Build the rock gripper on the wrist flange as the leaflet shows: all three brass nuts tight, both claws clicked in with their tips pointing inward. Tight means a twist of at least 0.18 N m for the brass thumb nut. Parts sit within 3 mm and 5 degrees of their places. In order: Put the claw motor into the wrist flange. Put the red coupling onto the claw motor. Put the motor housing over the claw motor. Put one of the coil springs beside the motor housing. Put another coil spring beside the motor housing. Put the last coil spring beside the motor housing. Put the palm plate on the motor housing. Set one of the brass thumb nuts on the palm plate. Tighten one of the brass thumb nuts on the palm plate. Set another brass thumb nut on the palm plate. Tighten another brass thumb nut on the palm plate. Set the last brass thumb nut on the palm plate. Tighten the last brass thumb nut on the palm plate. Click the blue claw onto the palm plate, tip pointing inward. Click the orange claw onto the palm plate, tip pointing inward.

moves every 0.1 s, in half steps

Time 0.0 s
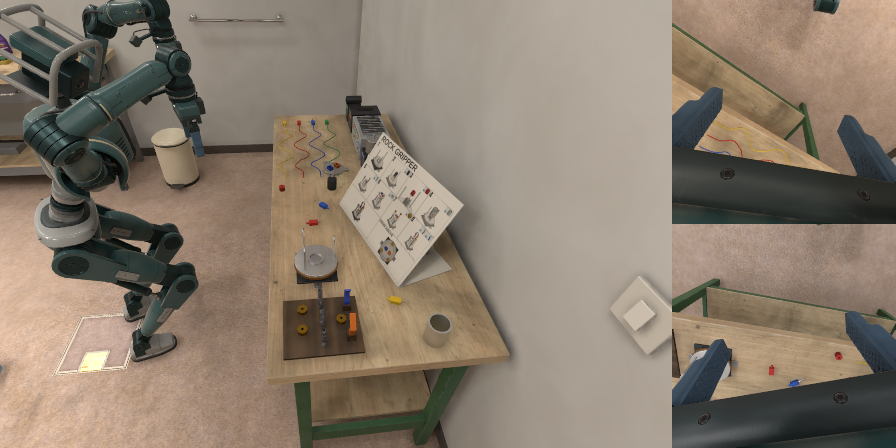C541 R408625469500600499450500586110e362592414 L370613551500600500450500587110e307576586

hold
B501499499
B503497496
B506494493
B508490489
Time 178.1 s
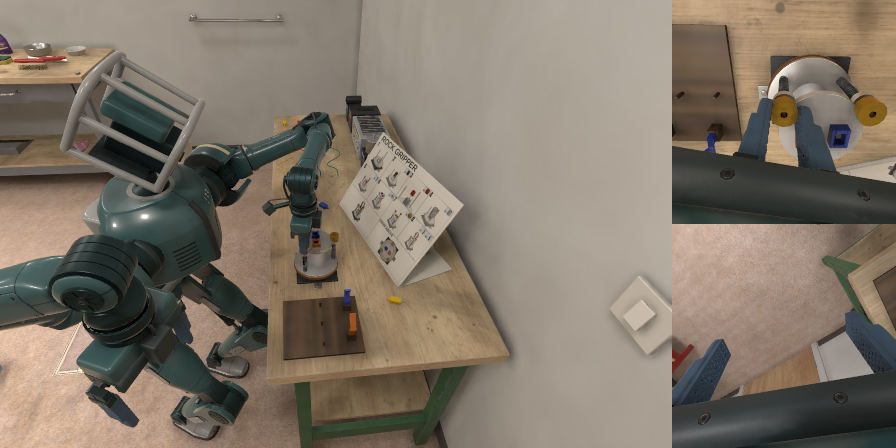C541 R442625308499600500529500596110e371592304 L484673421500600500522500598023e491624495

L500498500498626500500e506520498
L500498500498626500500
L500498500498624500500e504516500
L500498500500618500500
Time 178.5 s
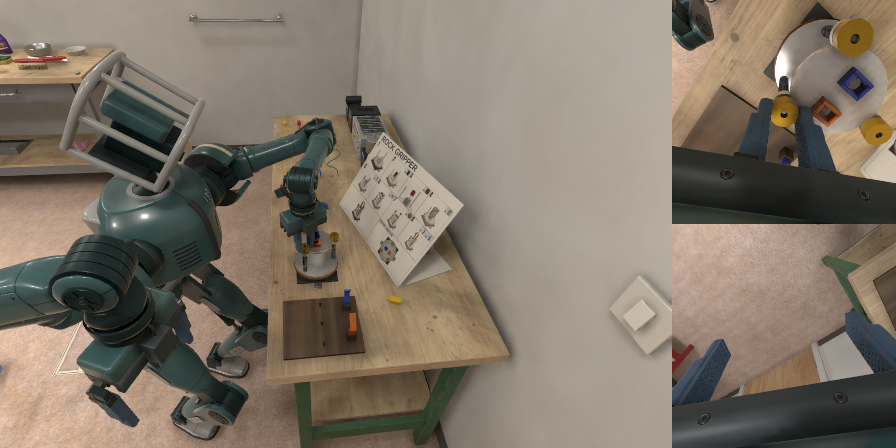C541 R442625308499600500529500596110e371592304 L484673421500600500590500544023e493628495

L500498500500576500500
L500498500500532500500
hold
hold
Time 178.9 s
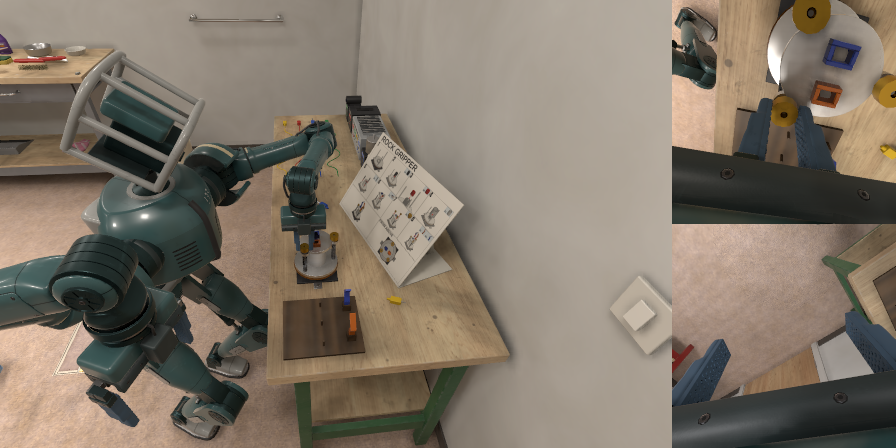C541 R442625308499600500529500596110e371592304 L484673421500600500599500511023e493630494

hold
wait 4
L500496500500450500510e496486502
L500496500500400500509
L500498500502374502500
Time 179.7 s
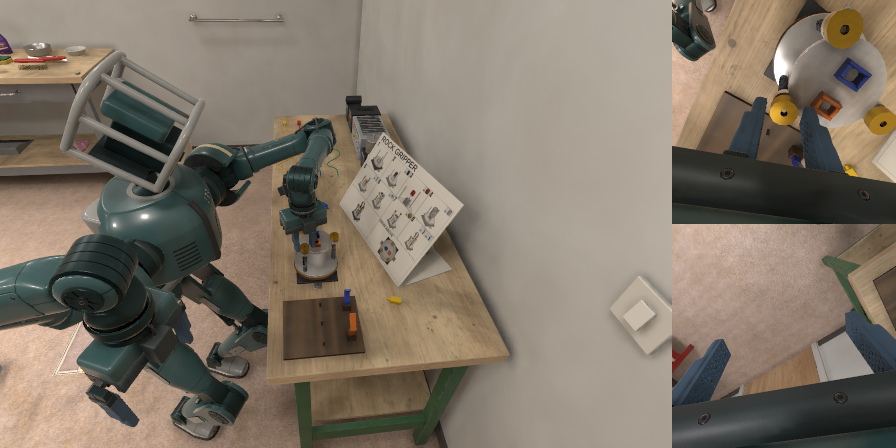C541 R442625308500600500529500596110e371592304 L484672421500600500585500553032e493628495

L500502500500374502500e494480504
L500500500500374500500
L500500502502376500500
L500500500502374500500e492476501
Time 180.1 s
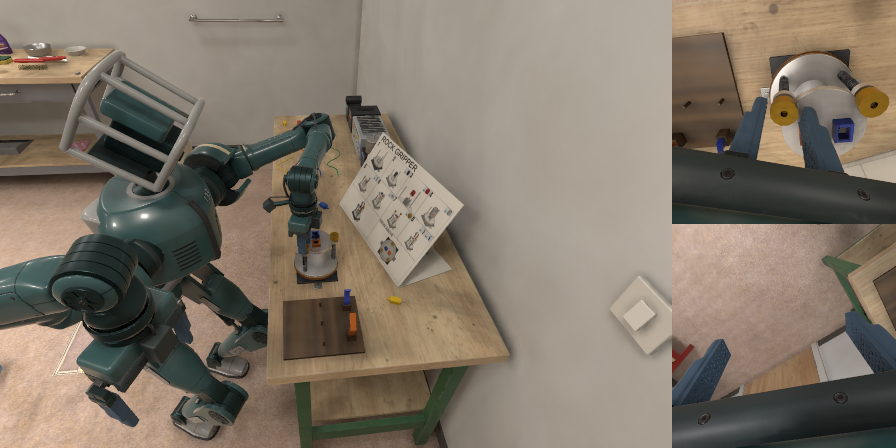C541 R442625308499600500529500596110e371592304 L484672421500600500511500599032e491624495

L500500500500376500500
L500498500500374500500
L500500500500374502500e492478503
L500500500500374500500
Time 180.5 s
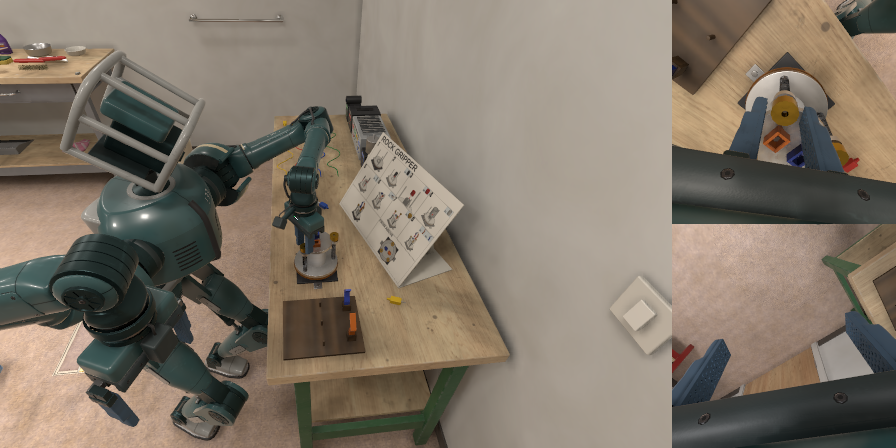C541 R442625308499600500529500596110e371592304 L484672421500600500429500571032e490619496

L500500500502374500500
L500500500502374500500e490476499
L500500500500374500500
L498500500500374500500
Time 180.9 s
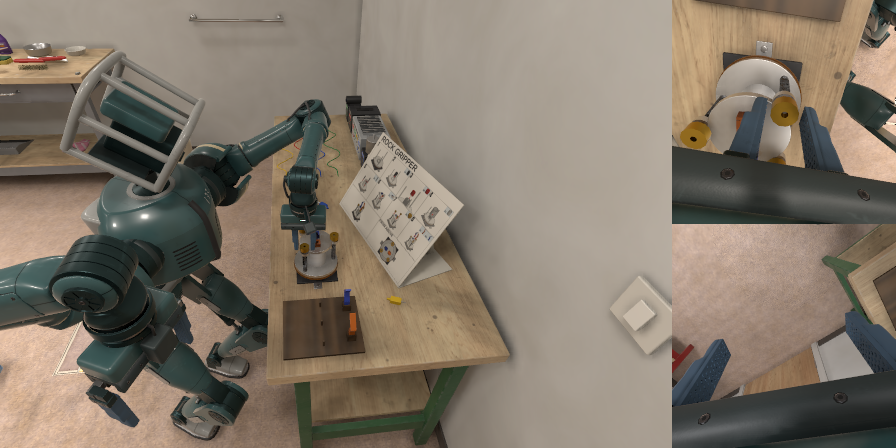C541 R442625308499600500529500596110e371592304 L484672421500600500401500488032e488614496

L500500500500376500500e486472499
L502500500500376500500
L500498500500374500500
L500498500502374500500e486472495
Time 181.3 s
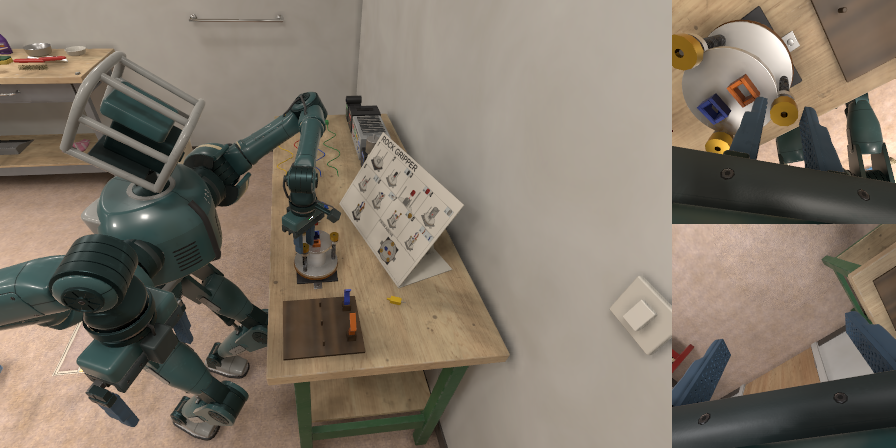C541 R442625308499600500529500596110e371592304 L484672421500600499447499415032e485609496

L500500500502374500500
L500500500500374500500e482468495
L500500500500374500500
L500500500500376502500
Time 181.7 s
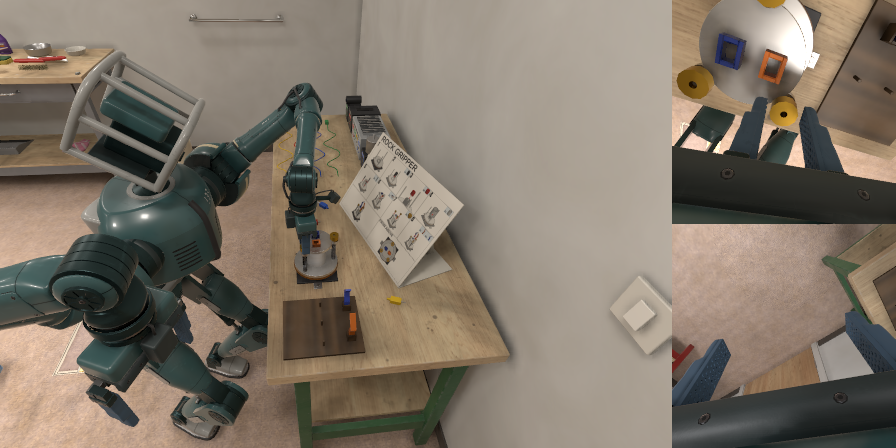C541 R442625308499600500529500596110e371592304 L484672421500600500534500406032e481603495

L500500500500390502482e481470493
L500500500500474500500
L500498500500566498500
L500498498500616500500
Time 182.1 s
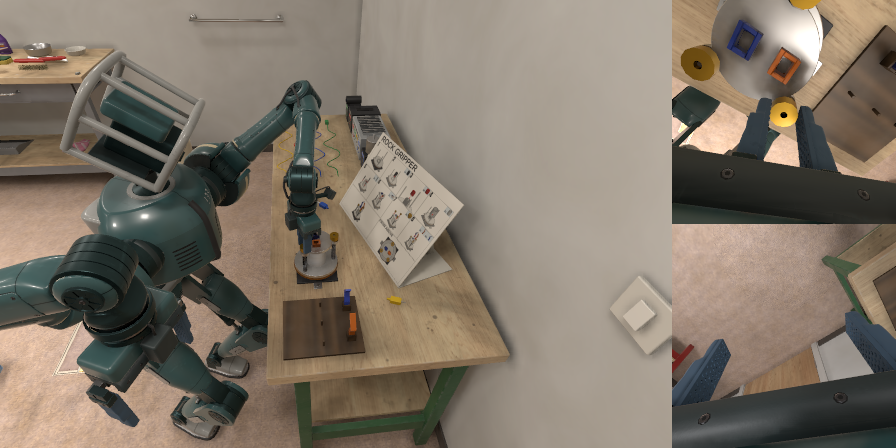C541 R442625308499600500529500596110e371592304 L484672421500600500534500406025e480601494

L500498500500626500500
L500498500498626500500e516530505
L500498500498628500500
L500498500498626500500
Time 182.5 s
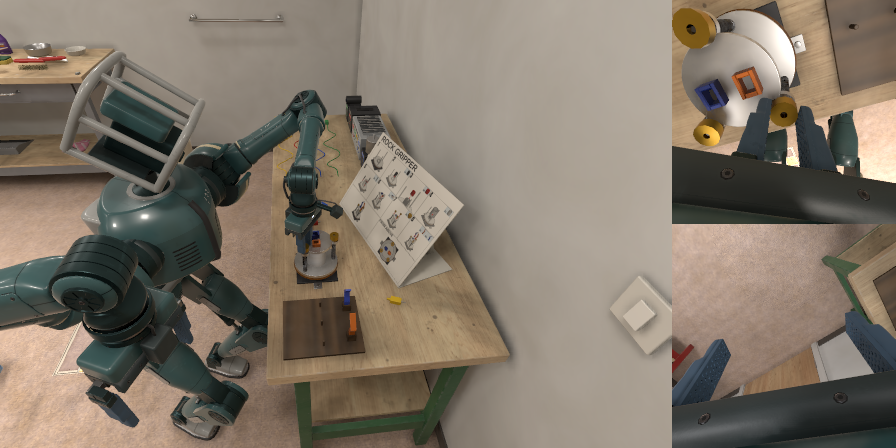C541 R442625308500600500529500596110e371592304 L484672421500600500447500415025e484607495

L500498500498626500500e514526505
L500498500498626500500
L500498500498626500500
L500498500498626500500e510524503
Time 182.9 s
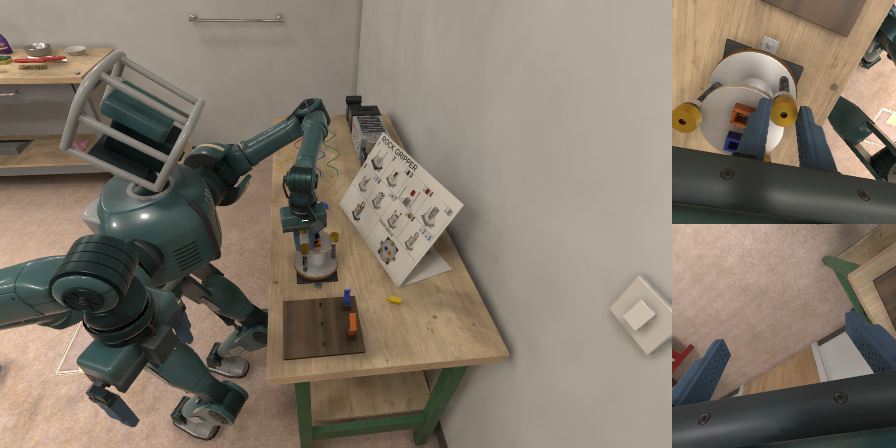C541 R442625308499600500529500596110e371592304 L484672421500600500401500488025e487613496

L500498502500626500500
L500498502500626500500
L500498502500626500500e508522501
L502498500500626500500
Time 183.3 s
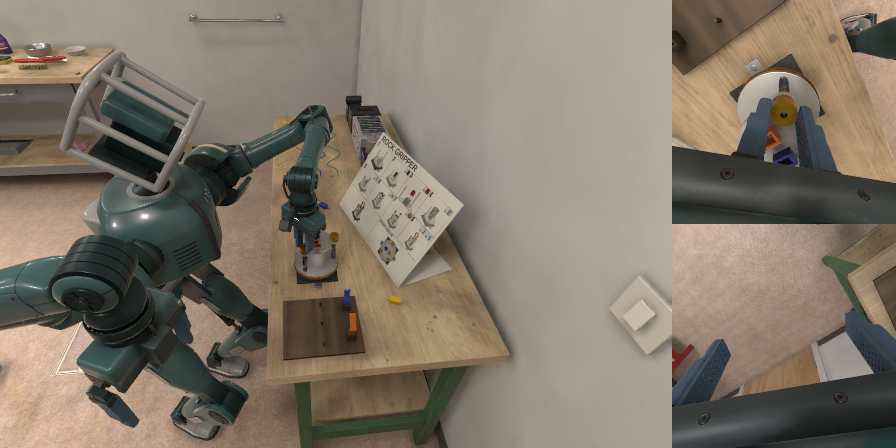C541 R442625308500600500529500596110e371592304 L484672421500600500429500571025e489618496

L502498500500624500500
L502498500498626500500e508522499
L502498500498626500500
L502498500498624498500e506518498
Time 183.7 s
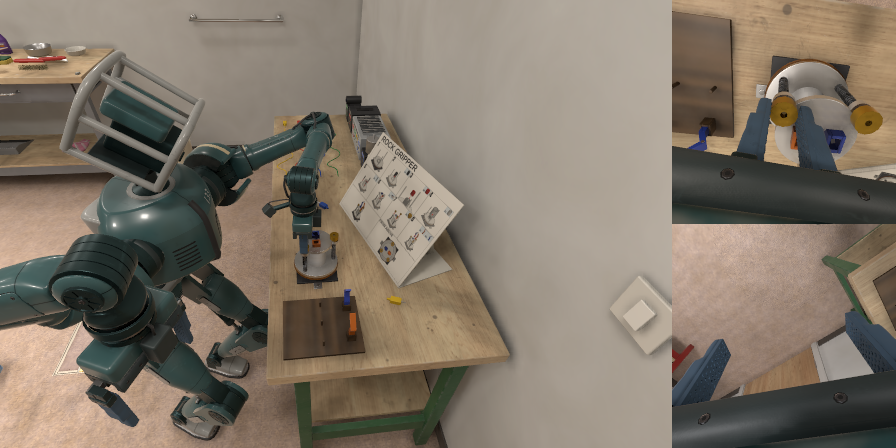C541 R442625308499600500529500596110e371592304 L484672421499600500510500599025e491623495

L502498500498626498500
L502498500498628500500e504516498
L502498498498626500500
L502498498498626500500
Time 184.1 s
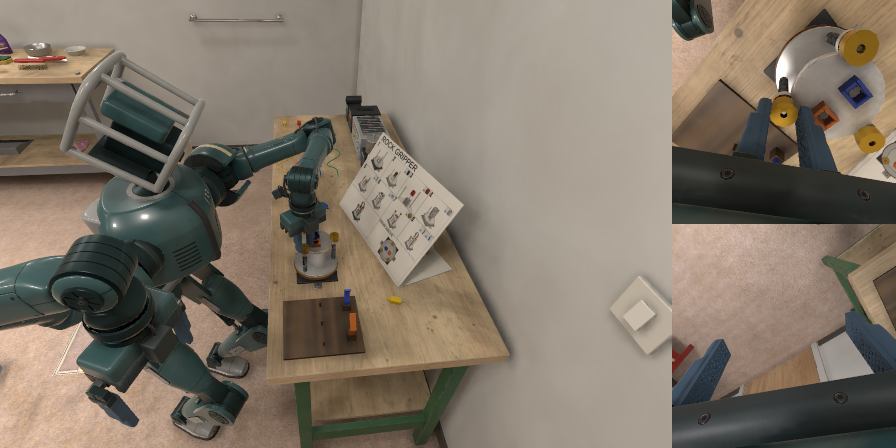C541 R442625308500600500529500596110e371592304 L484672421500600500584500554025e492627495

L500498498498618500500e504514494
L500498498498576500500
L500498498498530500500
hold
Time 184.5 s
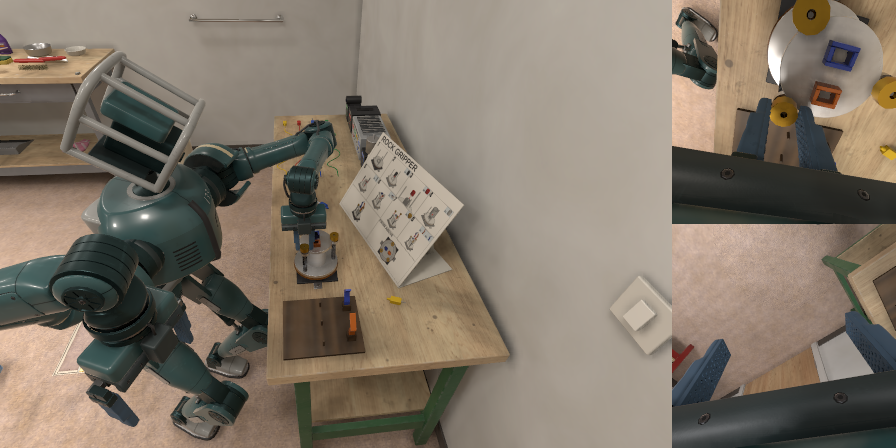C541 R442625308499600500529500596110e371592304 L484672421500600500599500511025e493629495

L500498498500500500500
L500498498500490500510
L500498498500450500507
L500500500500404500500
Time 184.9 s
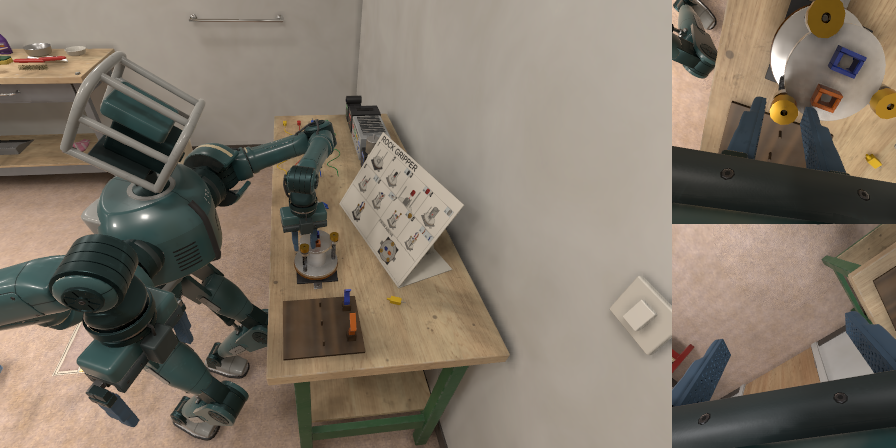C541 R442625308499600500529500596110e371592304 L484672421500600500594500534032e493629495

L500500500502380500500e496482504
L500500500502376500500
L500500500500376500500e492476503
L500500500500376500500
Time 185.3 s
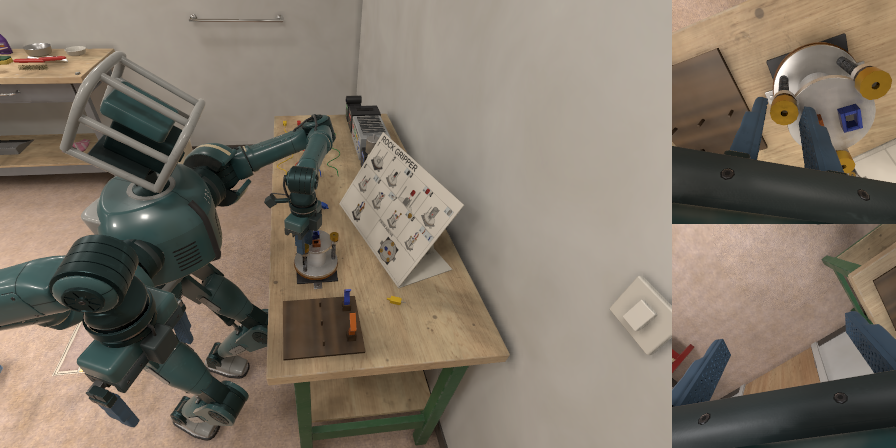C541 R442625308499600500529500596110e371592304 L484672421500600500533500594032e492625495

L500500500500374500500
L500500500500374502500e492478503
L498500500500374502500
L500498500500376500500
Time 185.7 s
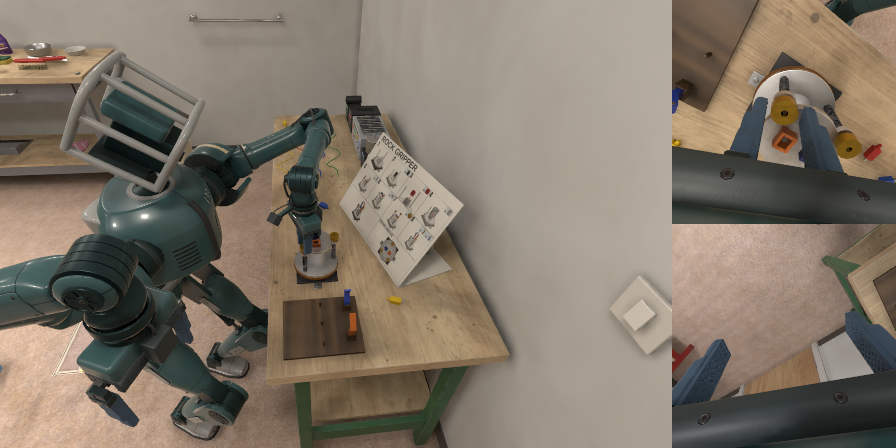C541 R442625308499600500529500596110e371592304 L484672421500600500446500584032e490621496

L500500500502376500500e492478501
L500500500502374500500
L500500500500374500500e488472501
L500500500500374500500
